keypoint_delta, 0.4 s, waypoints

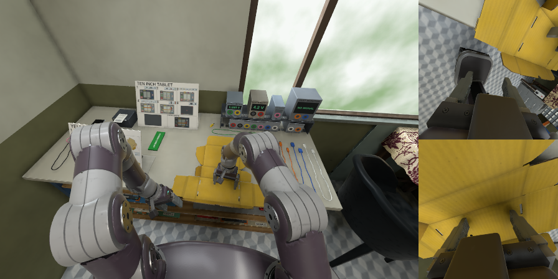R 81 778 437, -3 99 -10, 96 0 -27, 94. L -161 740 308, 41 91 0, 91 -41 7, 68. Base. Camera 794, 0 72 69, 100 0 0

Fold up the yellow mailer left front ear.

R500506498496500498505500498 L525517497464516486537483502 B500500500
